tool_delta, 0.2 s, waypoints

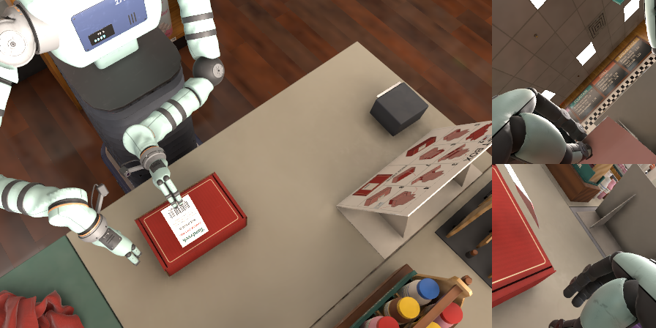R -270 985 252, 0 100 0, 81 0 -58, 26, tips 13 20 105, 18 59 105, 3 58 105. L -159 940 357, 49 50 -72, -28 87 41, 0, tips 13 -34 104, 18 -42 105, 3 -43 105. Base. Camera 1123, 1 90 44, 100 -1 0

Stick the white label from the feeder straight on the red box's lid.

R500501499501500500499t500500500i500500500 L501516501499500500500t501490496i499507497m500503498 B500499500
